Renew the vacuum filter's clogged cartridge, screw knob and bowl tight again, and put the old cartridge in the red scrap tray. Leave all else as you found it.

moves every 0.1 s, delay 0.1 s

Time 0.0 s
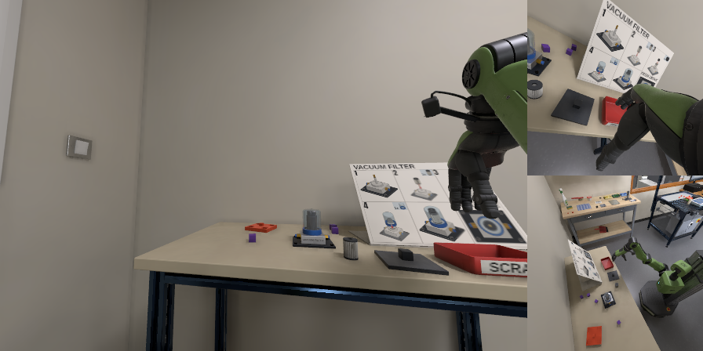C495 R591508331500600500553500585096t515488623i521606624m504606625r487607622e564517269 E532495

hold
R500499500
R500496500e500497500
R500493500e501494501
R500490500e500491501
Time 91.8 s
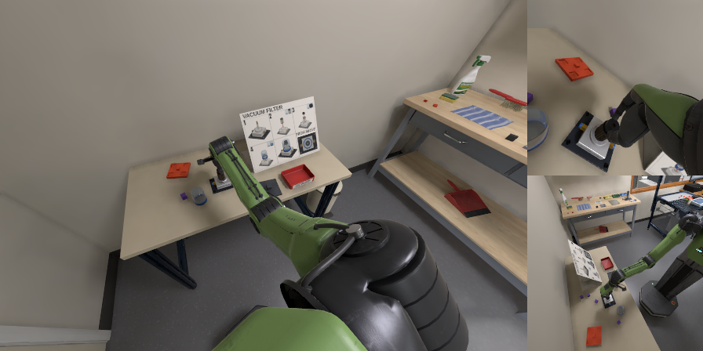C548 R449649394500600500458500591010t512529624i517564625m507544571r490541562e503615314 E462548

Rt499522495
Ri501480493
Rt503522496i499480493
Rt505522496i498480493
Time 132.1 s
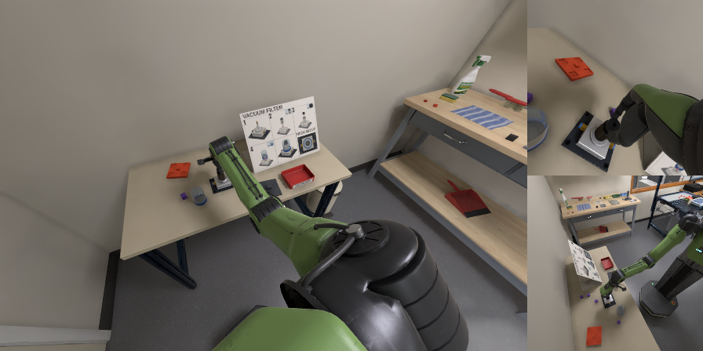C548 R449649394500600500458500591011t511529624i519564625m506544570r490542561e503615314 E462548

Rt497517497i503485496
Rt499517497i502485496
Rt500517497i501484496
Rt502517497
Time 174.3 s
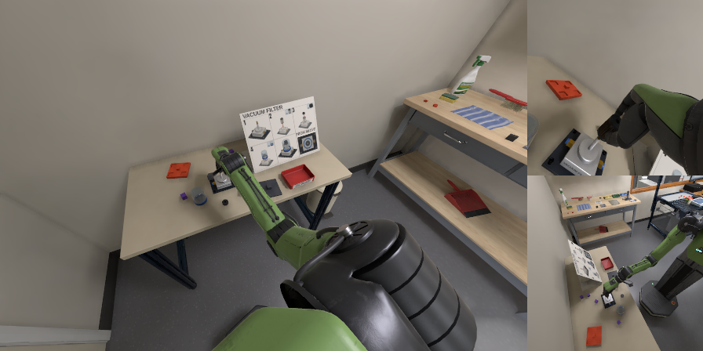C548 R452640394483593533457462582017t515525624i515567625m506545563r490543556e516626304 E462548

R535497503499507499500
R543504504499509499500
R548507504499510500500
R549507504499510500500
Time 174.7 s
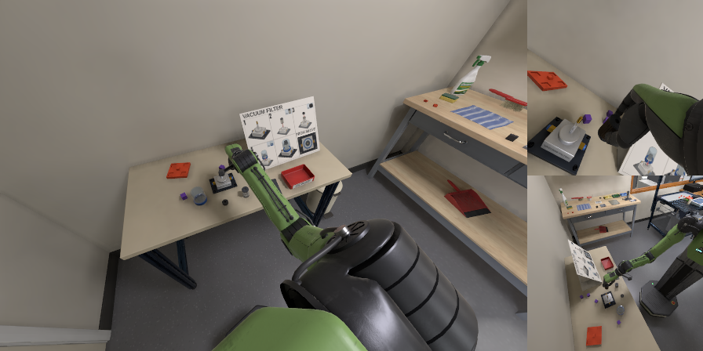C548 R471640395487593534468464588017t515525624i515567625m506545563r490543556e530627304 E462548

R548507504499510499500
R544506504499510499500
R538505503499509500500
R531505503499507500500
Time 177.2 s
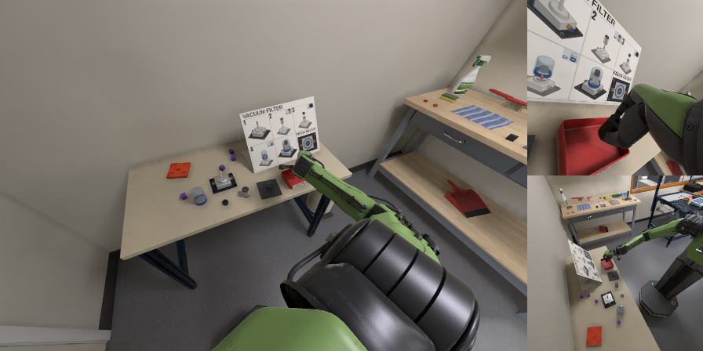C548 R543655401508596529525470592017t515525624i515567625m506545563r490543555e577610303 E462548

R499521500500492500500
R500517499500494500500
R500512499500496500500
R500507500500497500500
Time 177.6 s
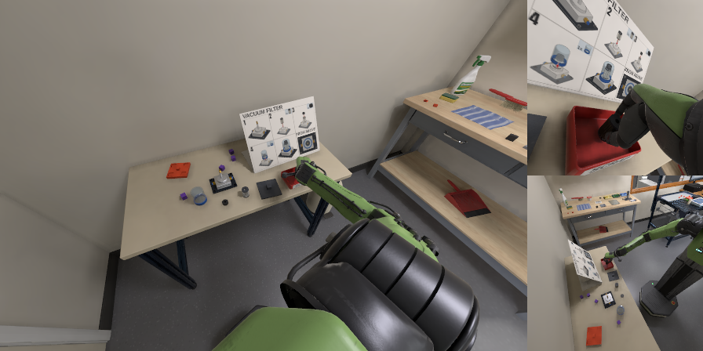C548 R542663401505596529515471594017t515525624i515567625m506545563r490543555e576612301 E462548

R499503500
R499501500t500515496r500501500
hold
hold
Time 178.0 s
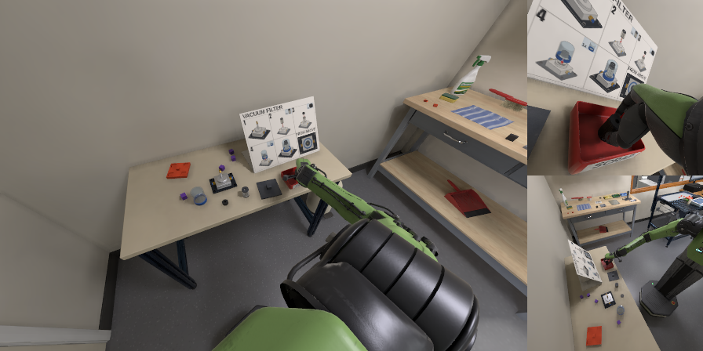C548 R542665401504596529513471595017t515525624i515567625m506545563r490543555e576613301 E462548

Rt500511498i502490498
Rt500504499i500497499
Rt500499500i500501500
Rt501498500i500502500
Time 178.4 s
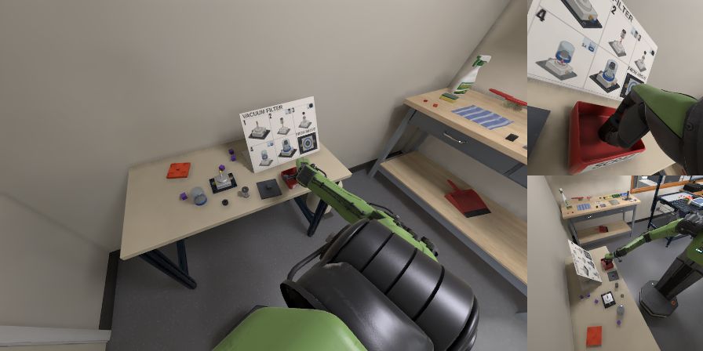C548 R542665401504596529513471595018t514524624i515568625m506545563r490543555e576613301 E462548

Rt500497500i500503500
Rt500496500i500504500
Ri500504500m500499505r500498504
Rm500499506r500499505
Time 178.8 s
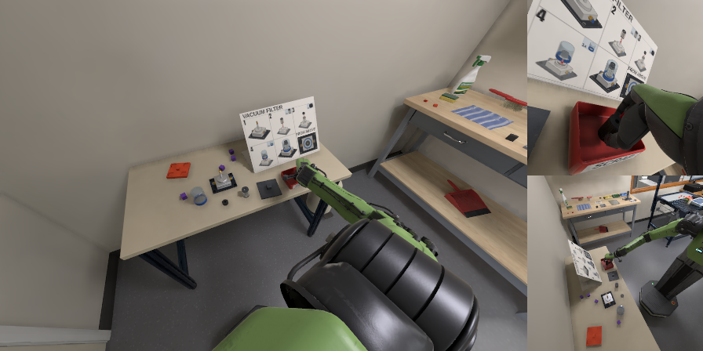C548 R542665401504596529513471595024t515520624i515572625m506545563r490543556e576613301 E462548

Rm500500506r500499505
Ri500501500m500500506r500499505
R500498500t500496500i500504500m500500505r500499505
R500489499500503500500t500494500i500506500m500500502r500499504
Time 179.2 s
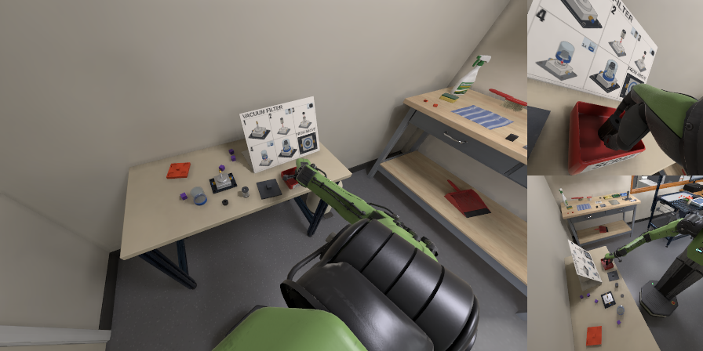C548 R542665401504596529513471595026t515519624i515575625m506544571r490541563e576612301 E462548

R498480499500506500500m500500502
R492477497501504500500
R485478494502499500500
R480487491502492499500
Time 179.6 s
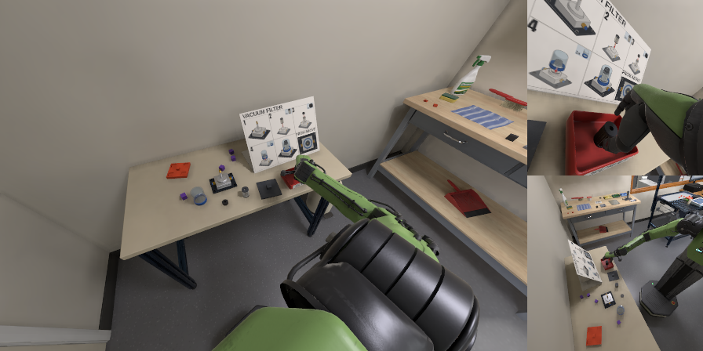C548 R540656400505595530518470594034t514513624i515580625m506544574r490541566e578610302 E462548

R476495489503487499500
R472499488503484500500
R468501486503484500500
R465501485503485500500
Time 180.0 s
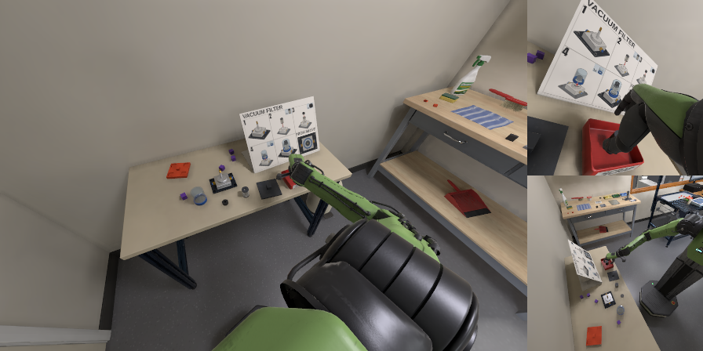C548 R529654395500594535499465594034t514513624i515580625m506544574r490541566e578612299 E462548

R465501485502487501500
R468501487502490501500
R473501489501493500500
R477501490500495500500
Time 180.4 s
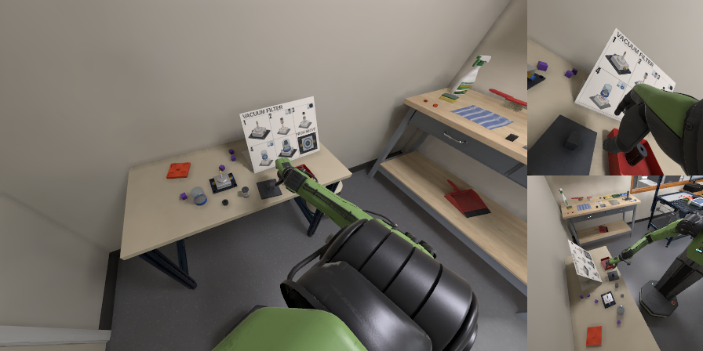C548 R514654390493593537482463591034t514513624i515580625m506544574r490541566e573618296 E462548

R479501491500496500500
R475501489500495500500
R469501487500494501500
R463500485500493501500
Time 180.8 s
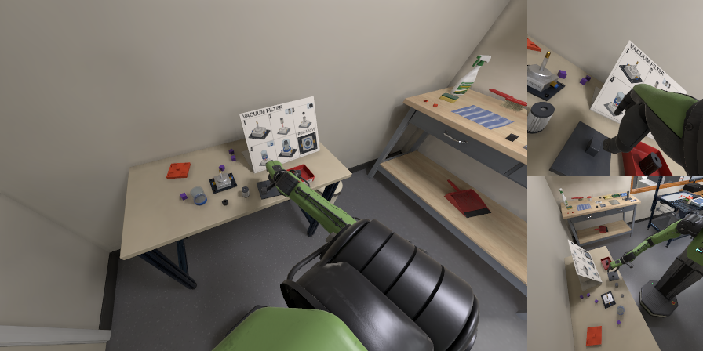C548 R503654385491593536475463589034t514513624i515580625m506544574r490541566e565625293 E462548

R459501483500492500500
R461501484500492500500
R466500486500493500500
R472500488500495500500
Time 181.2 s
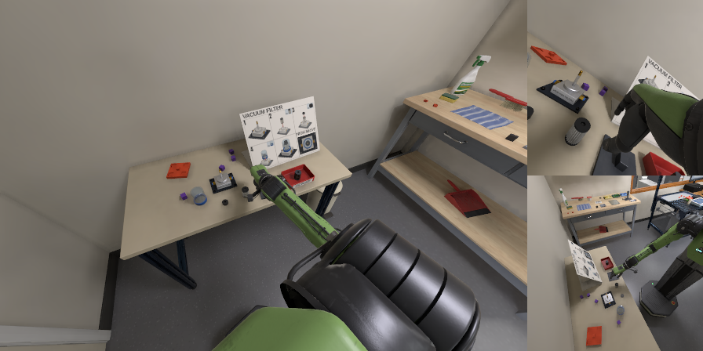C548 R487654379486593535466462586034t514513624i515580625m506544574r490541566e551632288 E462548

R479501490500496500500
R488501494
hold
hold
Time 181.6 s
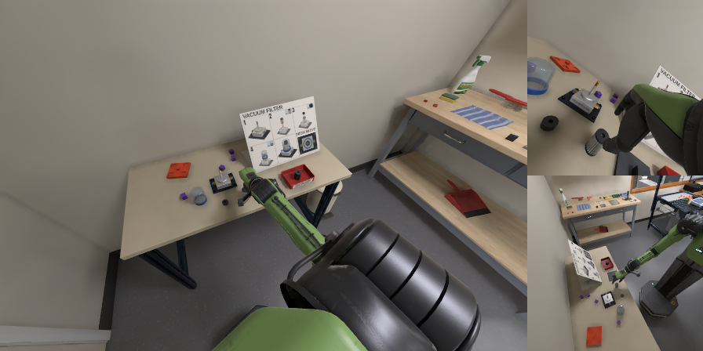C548 R479654376485593534461462584034t514513624i515580625m506544574r490541566e546634286 E462548

R500500500500500500500
R499502500t500504500i500497500
R499510499t501506500i501496500
R500518498500499500500t500503500i500497500
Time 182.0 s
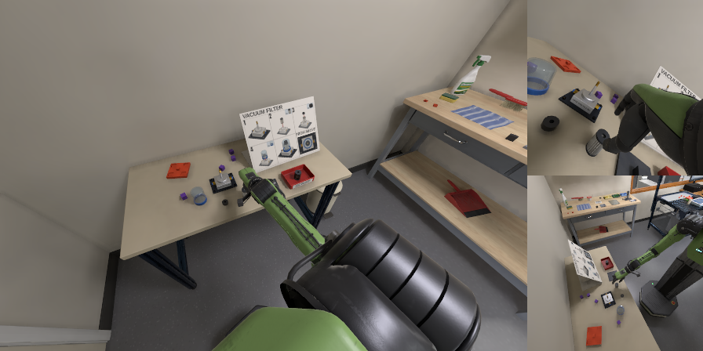C548 R479655376485593534461462584031t515515624i515579625m506544574r490541566e546634286 E462548

R501521498500499500500t500505500i500496500
R501519499500499500500t500499500i500500501
R500514500500499500500i500501500
R500509500
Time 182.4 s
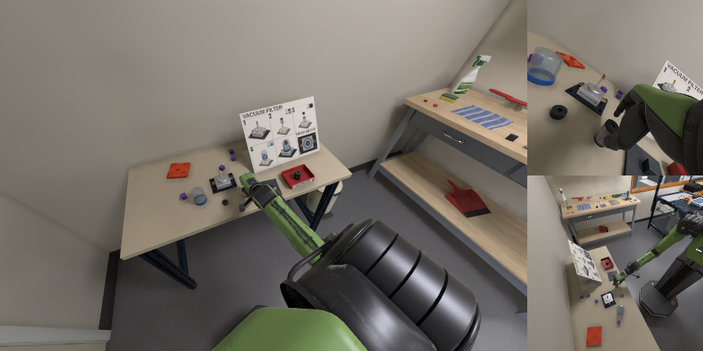C548 R479664375484593533459463584027t515518625i515576626m506544574r490541566e545634284 E462548

R500505499
hold
hold
Rt500505500i500496500
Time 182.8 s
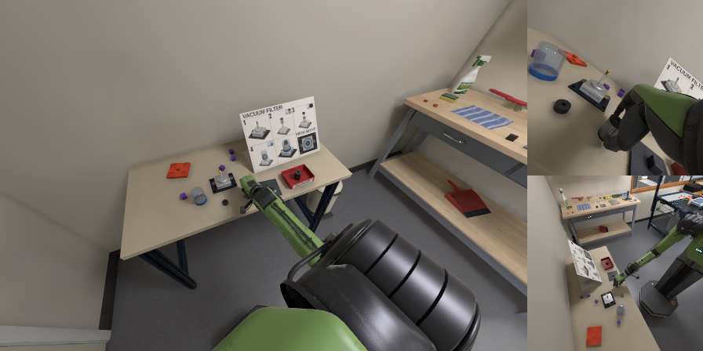C548 R479666375484593533459463583029t515517624i515577625m506544574r490541566e545635283 E462548

hold
Rt500505500i500496500
Rt500505500i500496500
Rt500504500i500496500
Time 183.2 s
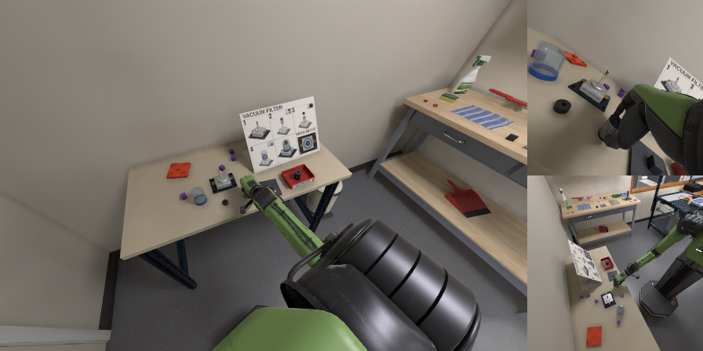C548 R479666375484593533459463583021t515522625i515572625m506544574r490541566e545635283 E462548

Rt500504500i500496500
Rt500500499i500499500
Rt500505499i500496499
Rt501511498i501490498m500500497r500500497
Rt501515497i501487497
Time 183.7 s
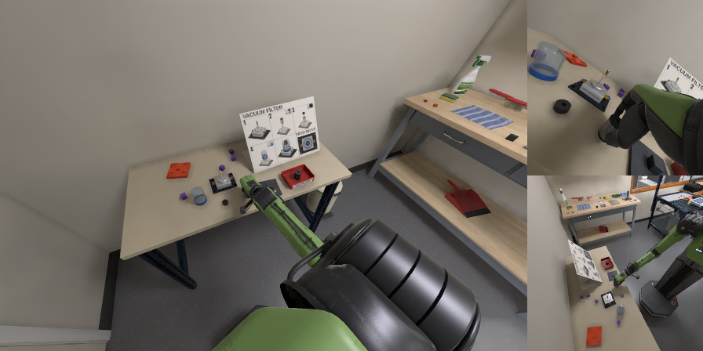C548 R479666375484593533459463583017t515525624i515570625m506543574r490541566e545635283 E462548

Rm500500497r500500497
Rt501514497i502486497m500500497r500500497
Rm500500497
Rm500500497r500500497
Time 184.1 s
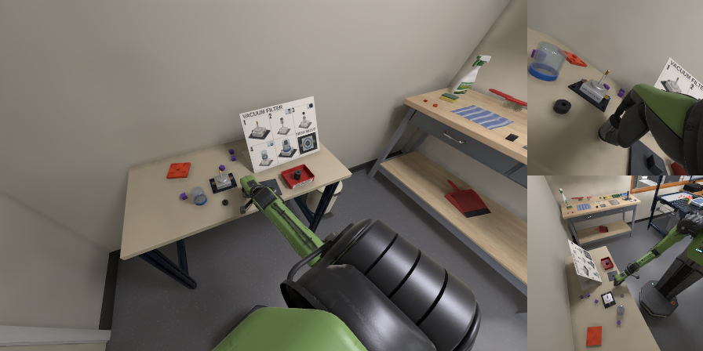C548 R479665375484593533459463583015t515526624i515569625m506544569r490541561e545635283 E462548

Rt501514496m500500497r500501497
R500499500
R500492500m500500497r500501498
R500483501500501500500
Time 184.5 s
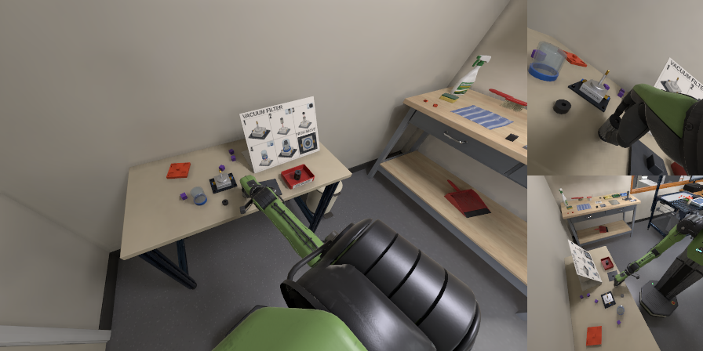C548 R479665375484593533459463583015t515526624i516569625m506544566r490542558e546634284 E462548

R498473502500502500500m500501498r500501498
R495465503500502500500
R487462508499502500500
R479464512499502499500
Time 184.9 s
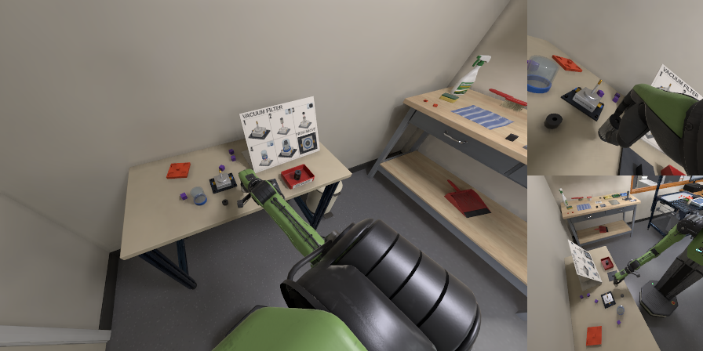C548 R477652376485593534462463585016t515526624i516569625m506545564r490543556e542633289 E462548

R475470514498500499500
R476478515
R479487513499499499500
R482493511499498499500
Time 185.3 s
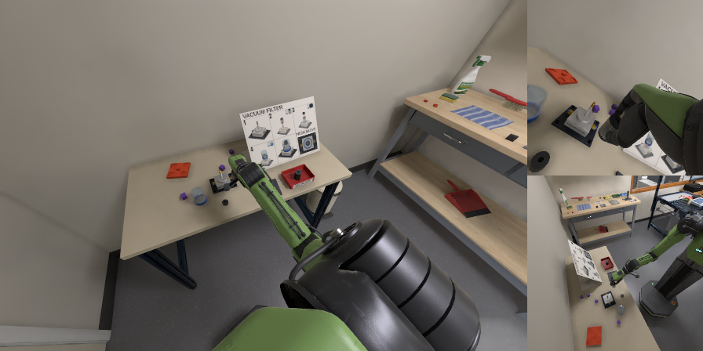C548 R467640383486594532462465586016t515526624i516569625m506545564r490543556e529631297 E462548

R481497512499498500500
R478499514498498500500
R475500515498497499500
R474500515499497499500
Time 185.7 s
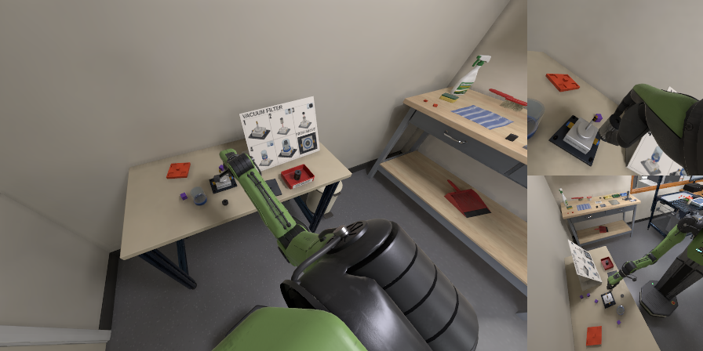C548 R458640388486595529459468585016t515526624i516569625m506545564r490543556e518628302 E462548

R479499513499498500500
R484499510499498500500
R491499506
hold
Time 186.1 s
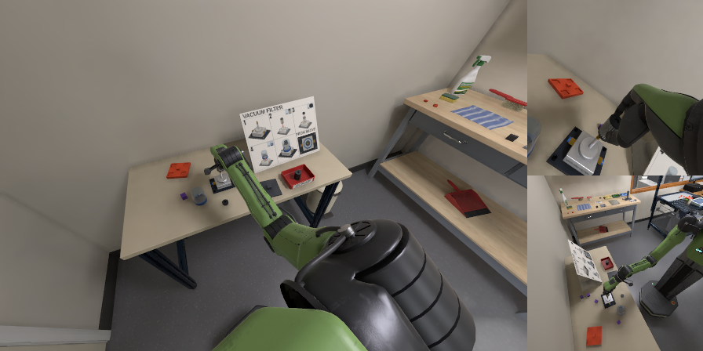C548 R450640393486595527455470584016t515526624i516569625m506545564r490543556e511624306 E462548

hold
hold
hold
R500501500
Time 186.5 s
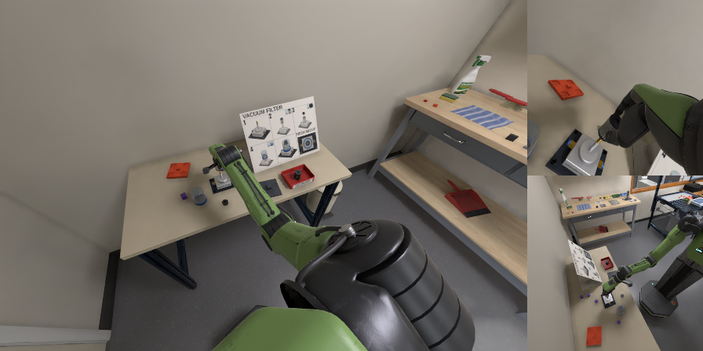C548 R449639394486595527455470584016t515526624i516569625m506545564r490543556e511624306 E462548

R501503500
R501505499
R501505499
R500505500
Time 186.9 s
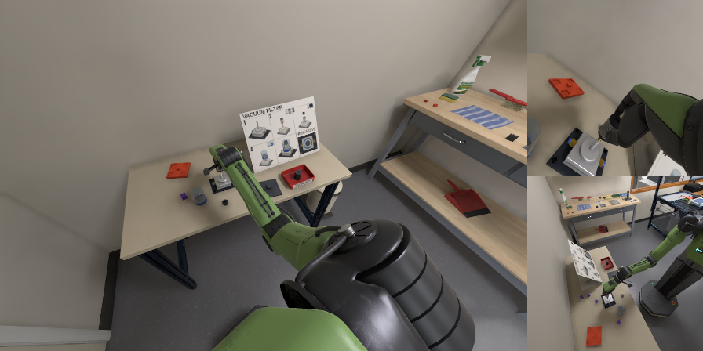C548 R450641393486595527455470584016t515526624i516569625m506545564r490543556e511624305 E462548

R500505500
R500505500
R500506500
R500506500
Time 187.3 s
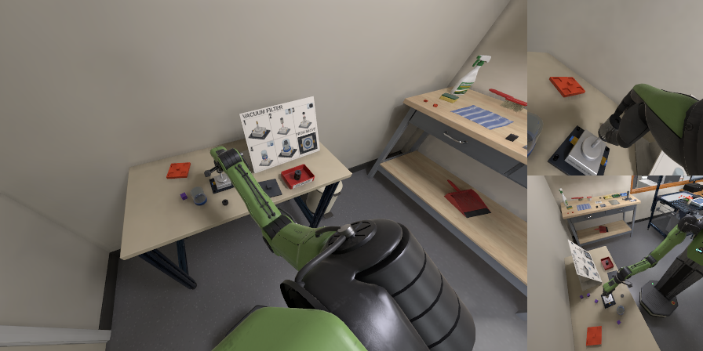C548 R450644394486595527455470584016t515526624i516569625m506545564r490543556e512625305 E462548

R500505500t502514497m500501499
R500505500
R500506500
R500506500
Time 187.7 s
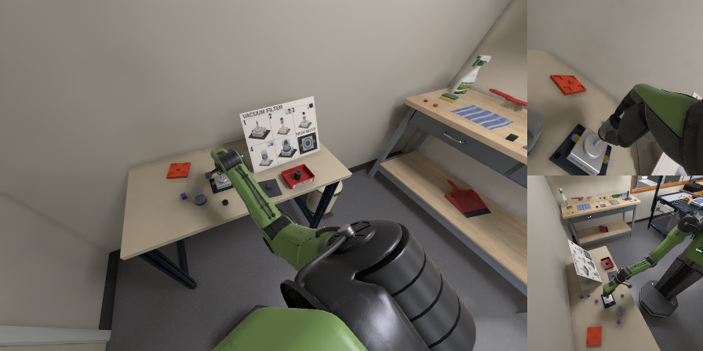C548 R450646394486595527455470584016t515526625i516569625m506546563r490543556e512625304 E462548

R500505499
R500506499
R500506500
R500505500
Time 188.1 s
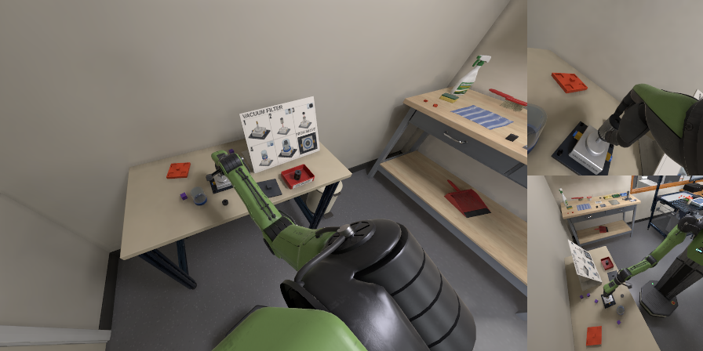C548 R450649394485595526455470584016t516526625i516569625m506546563r490543556e512626304 E462548

R500505500
R500505500
R500505500500500500500
R500506500
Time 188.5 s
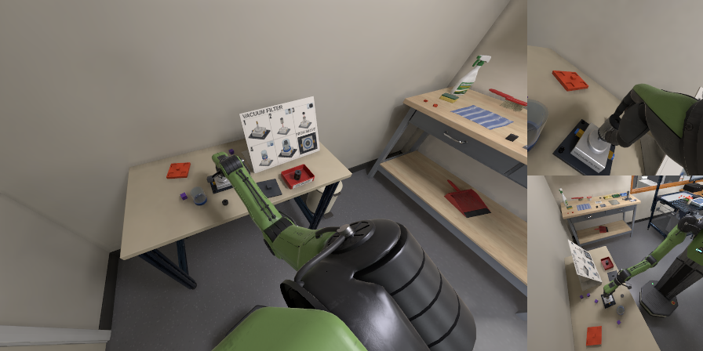C548 R450651394485595526455470584016t516526625i516569625m506546563r490543556e512626303 E462548

R500506500
R499505500
R499505500
R500505500
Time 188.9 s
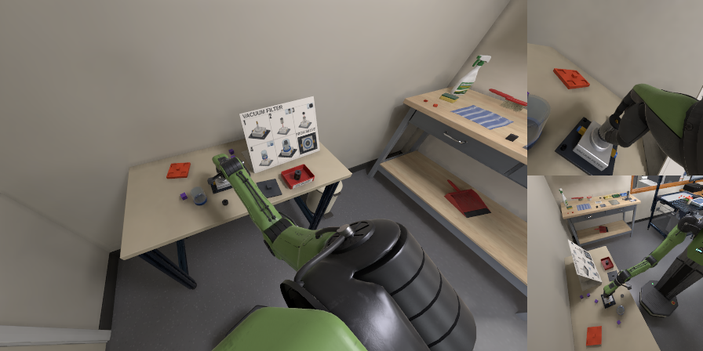C548 R450654394485595526455470584016t516526625i516569625m506546563r490543556e512626303 E462548

R500506500
R500506500
R500504499
R500502499500500500500
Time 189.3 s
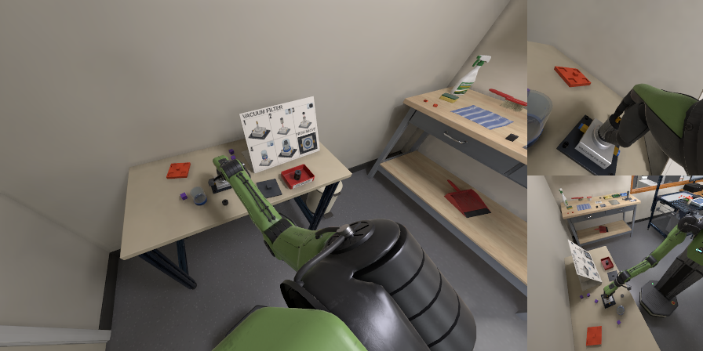C548 R450656394485595526455470584016t516526625i516569625m506546563r490543556e513626303 E462548

R500502500
hold
R500500500
hold
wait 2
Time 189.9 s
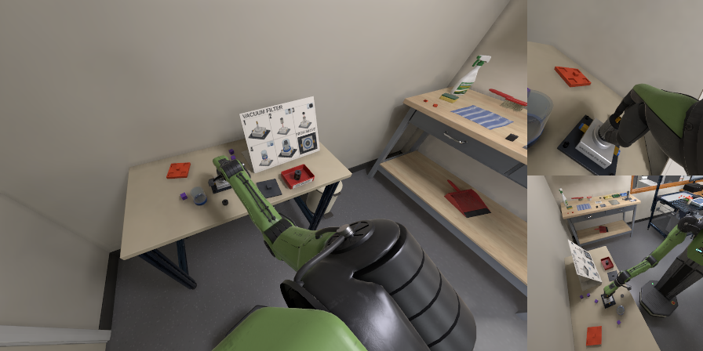C548 R450656394485595526455470584016t516526625i516569625m506546563r490543556e513626303 E462548

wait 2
Rt501510498i501490498
Rt500504499i500497499
Rt500499500i500501500
Rt500498500i500502500
Rt500497500i500503500
Rt500496500i500504500
Rt500494500i500504500m500499505r500498504
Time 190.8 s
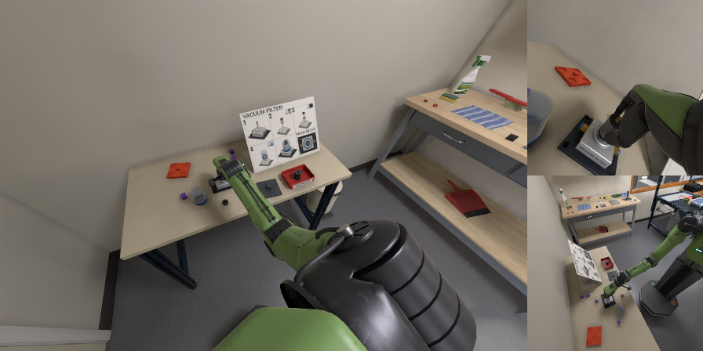C548 R450656394485595526455470584021t515524625i515572625m506546563r490543556e513626303 E462548

Ri500501500m500498507r500497506
Rm500498507r500498506
Rt500499500m500500506r500500506
R500498500t500497500i500504500m500500504
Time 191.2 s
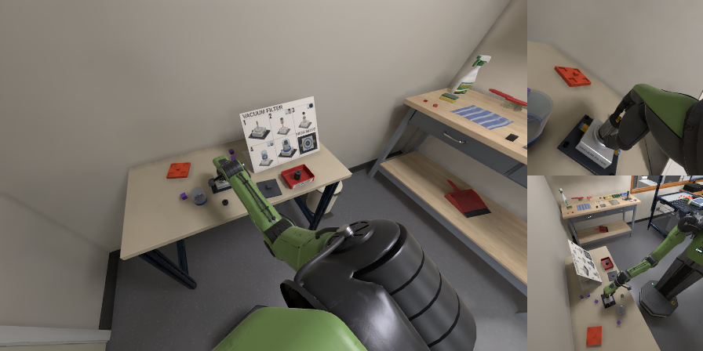C548 R450656394485595526455470584026t515518625i515575625m506543570r490540562e513626303 E462548

R500490500m500500503r500500503
R500480499
R501473496
R502472493500500500500
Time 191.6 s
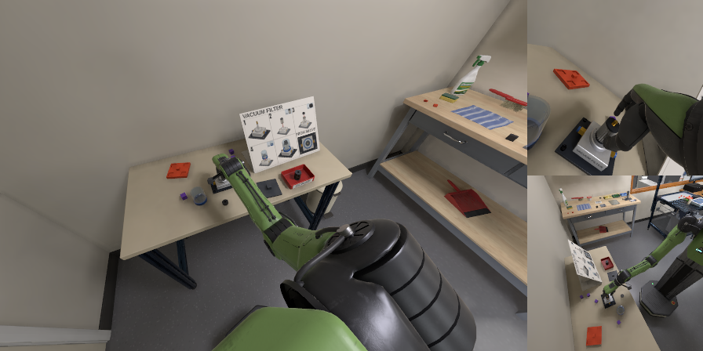C548 R450650393485595526455470584030t515516625i515578625m506543574r490540566e513626303 E462548

R503480488
R504490483500499500500
R504496479500498499500
R505499477499498499500
